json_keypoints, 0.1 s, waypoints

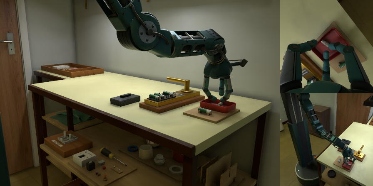R 657 -20 53, 26 4 -96, -90 -35 -26, 30, tips 0 -37 153, 14 8 152, -14 8 152. Base. Camera -121 -524 288, 60 76 -24, 78 -62 0
{"arm": {"points": [625.7, -24.8, 168.5, 679.5, -10.8, 59.3, 634.7, -28.4, 46.3], "thumb": [0.0, -37.0, 153.0], "index": [14.1, 8.2, 152.2], "middle": [-14.1, 8.1, 151.8]}, "base": [0.0, 0.0, 0.000]}

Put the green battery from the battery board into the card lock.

{"arm": {"points": [618.0, -25.4, 181.3, 666.0, -6.9, 70.1, 624.4, -32.7, 59.1], "thumb": [0.0, -36.7, 152.9], "index": [14.7, 8.8, 151.9], "middle": [-14.4, 8.6, 151.7]}, "base": [0.1, 0.0, 0.000]}
